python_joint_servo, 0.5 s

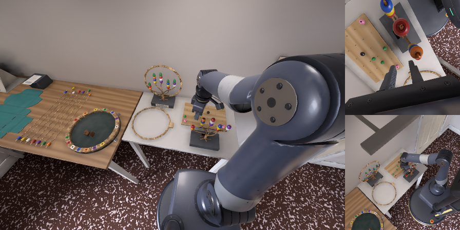R joints -18 19 100 0 62 -56, 411 113 198, -1 0 -100, -96 28 1, 32. Torso joints 498. Base. Camera 12 168 714, 58 12 -81, 20 -98 0
arm.servo_j([-0.308, 0.328, 1.739, 0.002, 1.084, -0.981])
arm.gripper.move(0.032)
torso.move(0.498)
base.move(0.000, 0.000, 0.000)

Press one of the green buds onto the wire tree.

arm.servo_j([-0.178, 0.576, 1.686, 0.004, 0.885, -1.069])
